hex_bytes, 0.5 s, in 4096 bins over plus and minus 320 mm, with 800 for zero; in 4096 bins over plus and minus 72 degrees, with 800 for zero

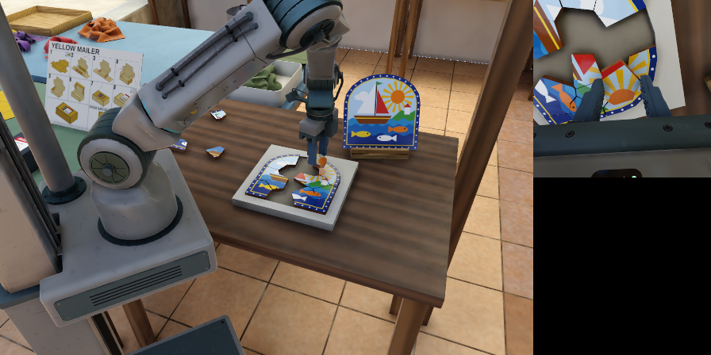R 112 616 870, 0 100 0, 60 0 80, 42. Base. Camera 690, -2 62 79, 100 3 0

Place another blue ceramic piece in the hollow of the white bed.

85A7D28717FC8086FEB6E800800800
